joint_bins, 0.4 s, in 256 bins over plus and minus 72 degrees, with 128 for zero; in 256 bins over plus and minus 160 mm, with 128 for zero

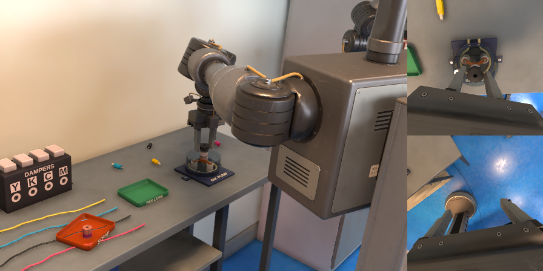R joints -34 143 25 126 -48 21 162, 427 -352 249, 0 0 -100, 0 -100 0, 110. L joints 91 -9 -111 43 -76 16 147, 626 30 93, 0 0 -100, 4 -100 0, 42. Torso joints 789. Base. Camera -562 768 700, 79 -49 -38, -50 -86 8

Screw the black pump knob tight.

128 128 128 128 128 128 128 255 128 128 128 127 128 128 128 61 128 128 128 128
